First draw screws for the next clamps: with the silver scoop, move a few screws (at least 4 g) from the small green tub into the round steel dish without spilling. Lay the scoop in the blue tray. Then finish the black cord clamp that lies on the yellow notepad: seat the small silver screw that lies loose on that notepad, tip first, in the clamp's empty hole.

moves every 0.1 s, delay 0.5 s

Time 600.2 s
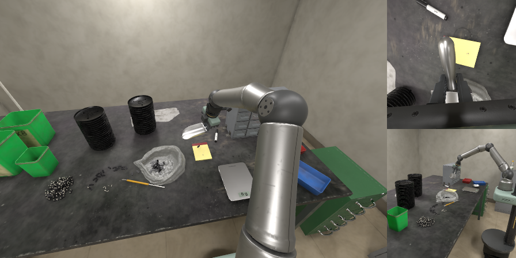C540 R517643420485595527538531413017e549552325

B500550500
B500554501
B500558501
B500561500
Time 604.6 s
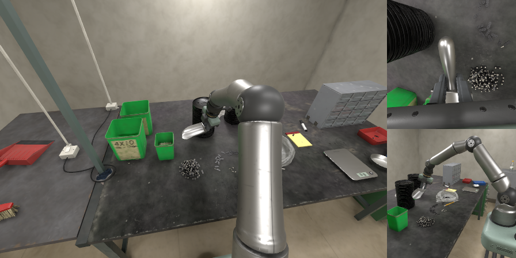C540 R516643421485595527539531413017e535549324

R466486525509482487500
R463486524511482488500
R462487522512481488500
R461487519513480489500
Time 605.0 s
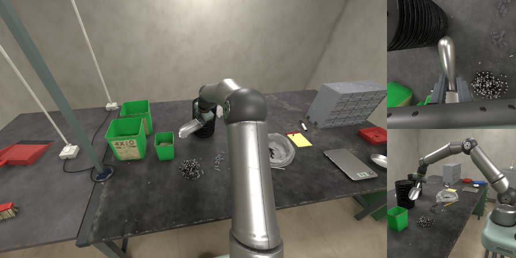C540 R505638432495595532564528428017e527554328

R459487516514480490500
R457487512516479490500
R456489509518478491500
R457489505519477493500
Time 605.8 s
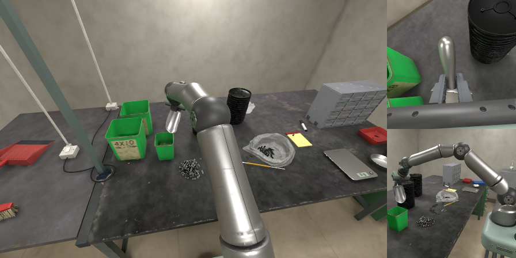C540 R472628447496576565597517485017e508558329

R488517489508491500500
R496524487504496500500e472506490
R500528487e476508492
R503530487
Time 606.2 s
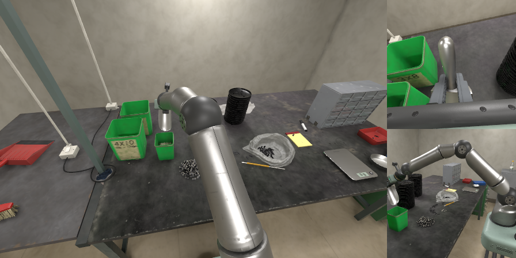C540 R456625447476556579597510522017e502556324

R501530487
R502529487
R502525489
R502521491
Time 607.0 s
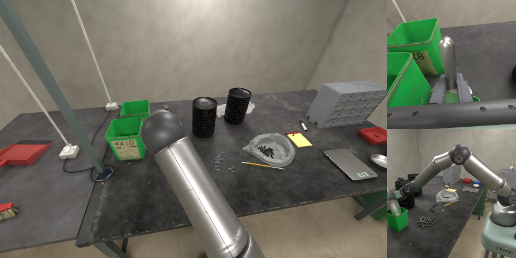C540 R454648435469550581595508531017e481563317

R501517494
R501518493
R501518493
R500517494
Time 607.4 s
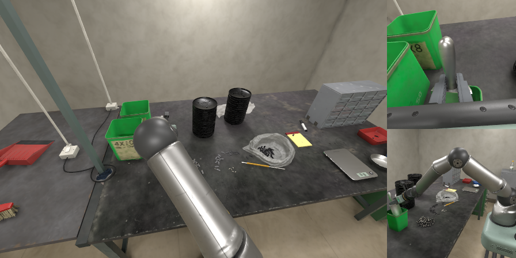C540 R454653433469549581595508531017e477566316

R500513497496500498500
R500508500494500498500
R500503503492500499500
R499498505491500499500
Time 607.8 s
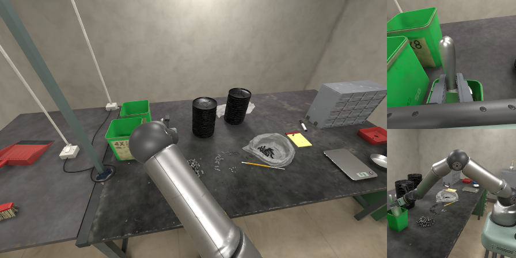C540 R454657432468548582595508532017e474569316

R499495507489500498500
R498493509488499498500
R499491510488500499500
R500491510489500499500
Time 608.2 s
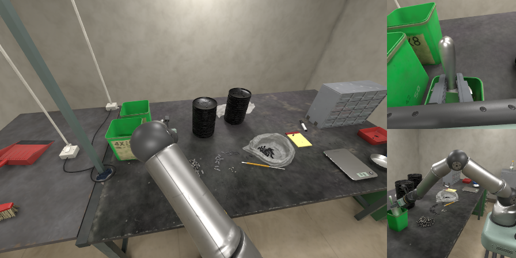C540 R454658433469554578595509531018e478567318

R500490511490500500500e552509528
R502491512488502500500
R503493511485504500500
R506495512485507501500
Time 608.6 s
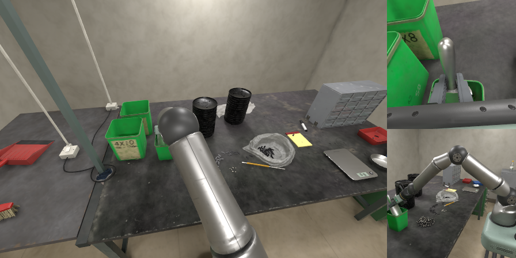C540 R454655436472568567595511529017e498563328

R508497510486509502500
R510497509486510502500
R513497509486512502500
R516498508486514503500
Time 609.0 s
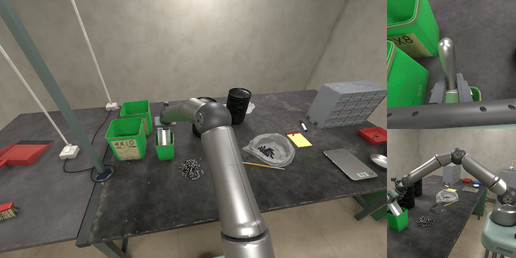C540 R455652441475581553596516521017e516570339

R518498506487516504500
R522498504488519505500
R524499502489520505500
R525499499490521506500
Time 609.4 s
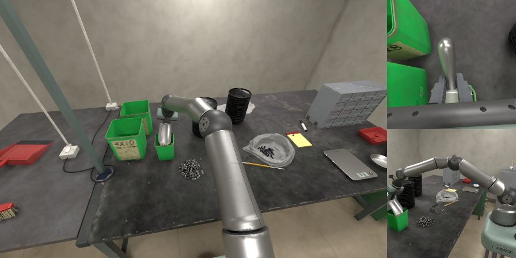C540 R460651446480590538598521500017e516580345

R524500496490521507500
R523499494490520507500
R522501492489520508500
R520504490489520510500
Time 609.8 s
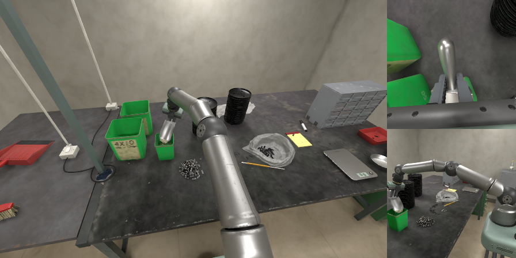C540 R470650447482595526591526468017e515589348

R518507489490519511500
R516508488490518512500
R513508487490518513500
R510509485491518514500
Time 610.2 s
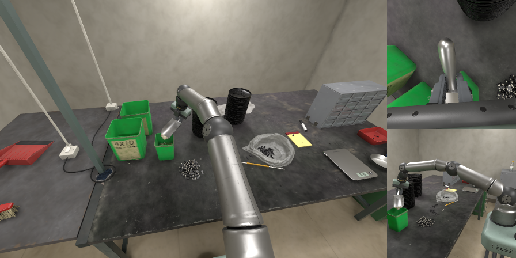C540 R479650444478596519575528440017e522587348

R507509484493517514500
R506507485494516514500
R504506487495513512500
R504505488496508509500
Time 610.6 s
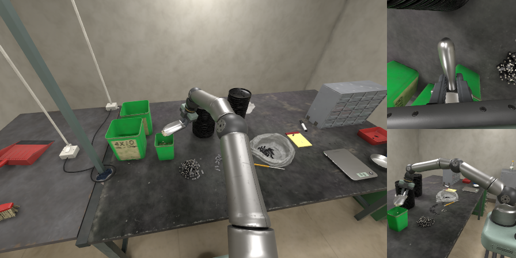C540 R486654439465593512548529417017e534583347

R506502488498504506500
R513500485499502503500
R519499481
R523500477
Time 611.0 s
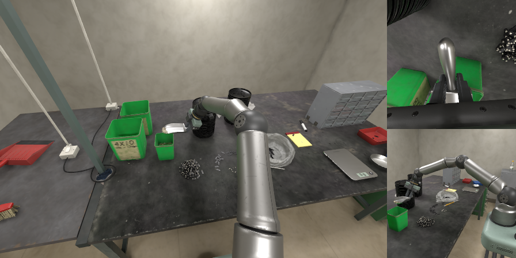C540 R489658433450585515520528406017e546578344

R524499475
R524499476e519485483
R521499479e516488485
R516500484499500501500e512492489
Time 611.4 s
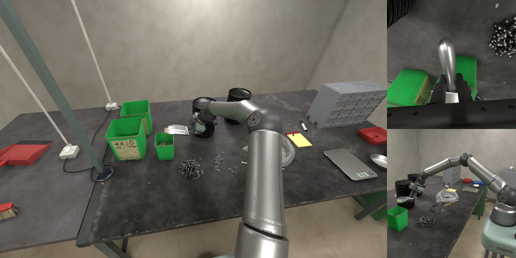C540 R494658426446583515514527405017e555573340

R509500490
R504500495
hold
hold
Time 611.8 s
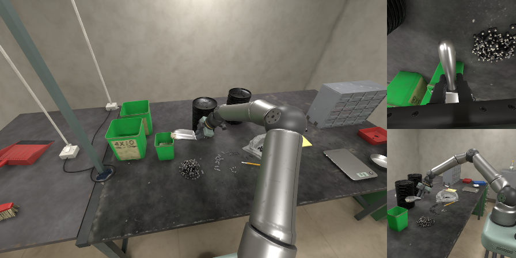C540 R504658416446583515514527405017e563566332

hold
hold
hold
B500497500
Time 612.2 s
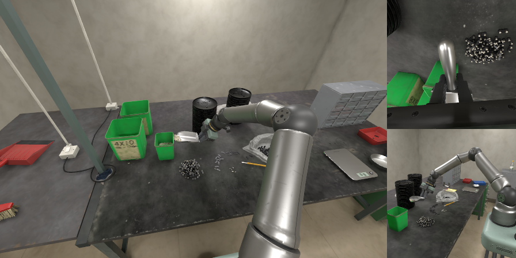C540 R507658413445583515514526405017e565565330

B500492500
B500486500
B500480500
B500474500
B500468500
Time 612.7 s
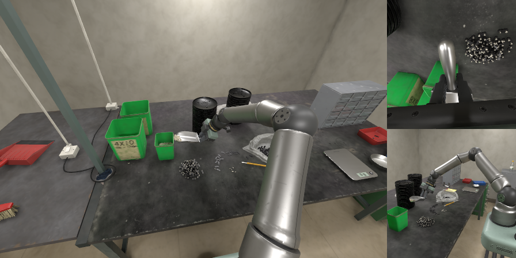C540 R507658413445583515514526405017e566565330

B500463500
B500458500
B500454500
B500449500
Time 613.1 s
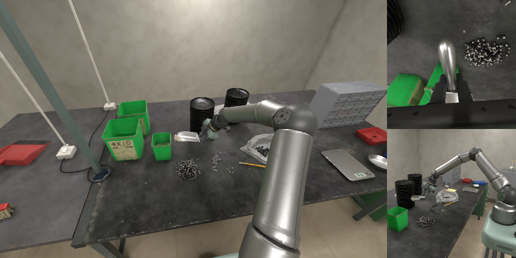C540 R507658413446583515514526405017e565565330

B500445500
B500441501
B500438501
B499435500
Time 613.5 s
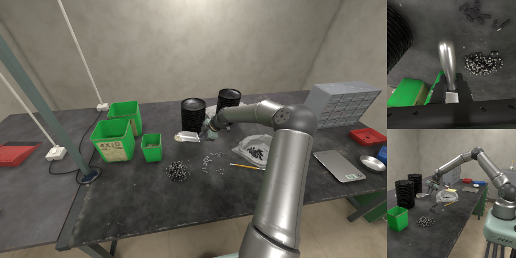C540 R507658413446583515514526405017e568565331

B499433500
B500431500
B500429500
B500428500
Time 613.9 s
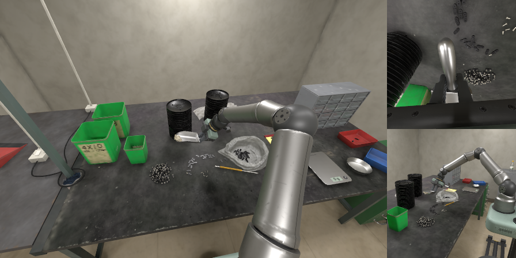C540 R507658413445583515514526405017e569565331

B500428500
B499428500
B499428500
B500429501
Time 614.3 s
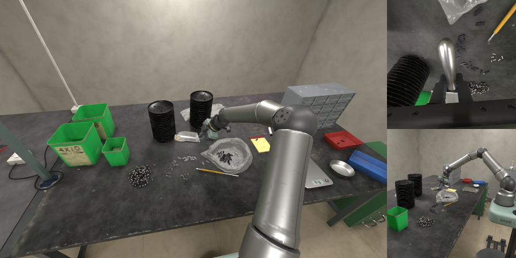C540 R507658413445583515514526405017e565565330

B500431501
B500434500
B500436500
B499439500
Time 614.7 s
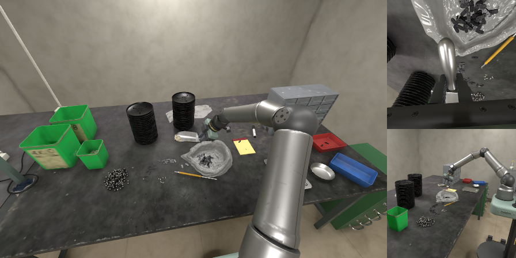C540 R507658413445582515514526405017e565565331

B499442500
B500446500
B500450500
B500455500
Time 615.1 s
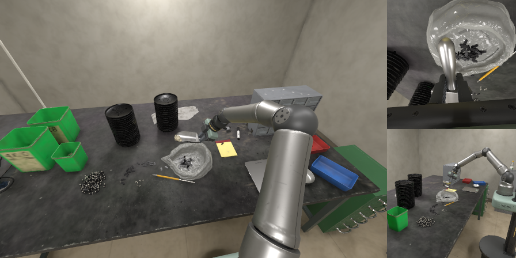C540 R507658413445583515514526405017e569565331

B500460500
B500465500
B500470500
B499477500
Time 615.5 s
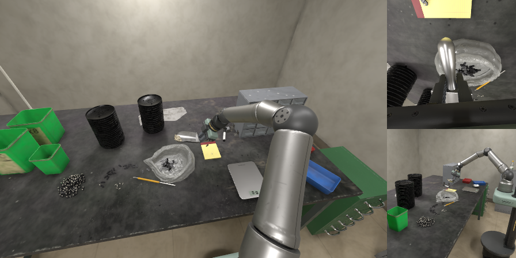C540 R507658413445582515514526405017e568565331

hold
hold
hold
hold
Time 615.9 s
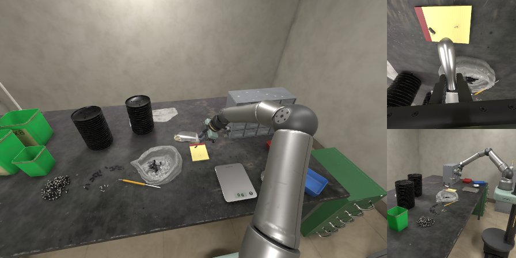C540 R507658413445582515514526405017e565565330

hold
hold
R506501497500502500500
R514502492500504500500
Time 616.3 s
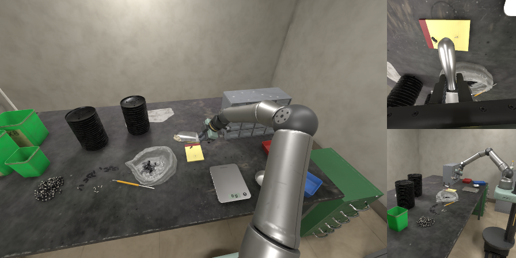C540 R507658413445583515514526405017e565565330

R523503487500506500500
R532504482500508500500
R542506476500510500500
R549508471500513500500
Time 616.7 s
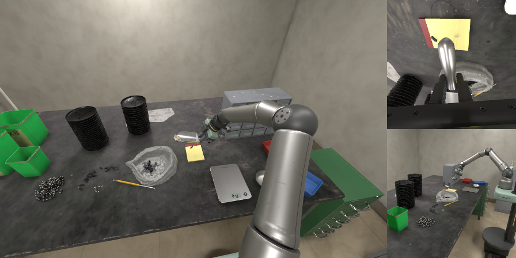C540 R507658413446583515514526405017e566564330

R552509469500514500500
R552509469501514500500
R552509468500515500500
R552509467500515500500
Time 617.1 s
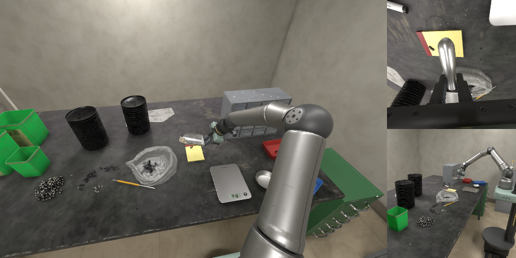C540 R519660406448583521504526404017e574560321

R553510467500515500500
R553510466500515500500
R551510466500516499500
R551510466500516499500
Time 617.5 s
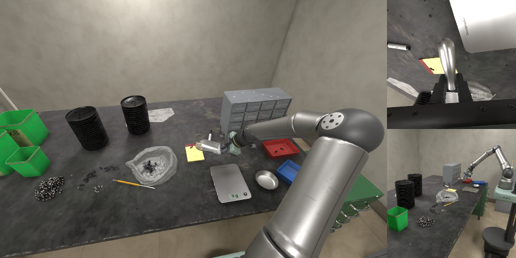C540 R542664393454583533483528405017e585555306

R552511466500516499500
R552511466500516499500
R551511469500514499500
R550511472499512498500
